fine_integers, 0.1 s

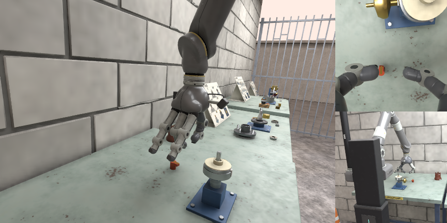R 502 -112 120, -1 0 -100, 16 99 0, 38, tips 0 -32 158, 30 125 157, 0 29 161, -30 124 157. Base. Camera 297 406 345, 47 -85 -23, -87 -49 6
50204,-11246,11996,-2562,-31195,-35,3815,0,-3197,15784,3035,12485,15684,0,2948,16064,-3034,12411,15730,0,0,0

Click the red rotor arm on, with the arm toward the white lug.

54051,-13343,9548,-3108,-31254,-20,3823,0,-3228,15836,3034,12494,15716,0,2958,16056,-3034,12442,15702,12,1,0
